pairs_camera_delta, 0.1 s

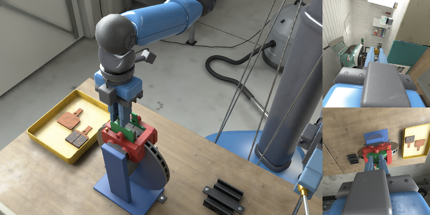R -95 23 812, -4 72 69, -82 -42 38, 17. L 234 125 560, -60 60 -54, 0 67 74, 14. Base. Camera 1727, 0 -67 -74

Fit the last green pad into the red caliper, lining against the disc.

R: position x=+1 y=+12 z=+13 grip=-17 | L: position x=+0 y=+0 z=+0 rotation rx=-0.1 ry=+0.0 rz=+0.0 grip=-14 | base forward=+0 left=+0 turn_left=+0.0
